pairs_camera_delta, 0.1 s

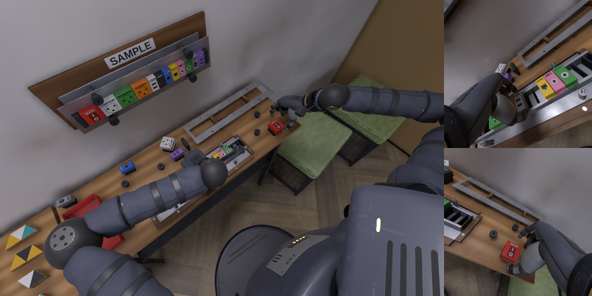R 218 -104 779, -13 56 82, -57 -72 40, 44, tips 15 6 124, 15 87 125, 6 44 74, -10 40 66, -22 39 60. L -72 71 722, 1 46 89, 62 69 -37, 26, tips 14 -17 124, 14 -71 125, 6 -45 63, -10 -43 56, -22 -41 51. Base. Camera 711, -2 -48 -88

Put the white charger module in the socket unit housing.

R: position x=-1 y=-1 z=+2 rotation rx=-0.2 ry=+0.1 rz=-0.1 grip=-1 thumb thumb_x=+0 thumb_y=+0 thumb_z=+0 index index_x=+1 index_y=+0 index_z=+0 middle middle_x=+0 middle_y=+0 middle_z=+0 ring ring_x=+0 ring_y=+0 ring_z=+0 little little_x=+0 little_y=+0 little_z=+0 | L: position x=+0 y=+9 z=+13 rotation rx=-1.1 ry=+0.3 rz=+0.0 grip=-16 thumb thumb_x=+3 thumb_y=-22 thumb_z=-5 index index_x=+3 index_y=+20 index_z=-5 middle middle_x=+0 middle_y=+0 middle_z=+0 ring ring_x=+0 ring_y=+1 ring_z=+0 little little_x=+0 little_y=+0 little_z=+0 | base forward=+0 left=+0 turn_left=+0.0
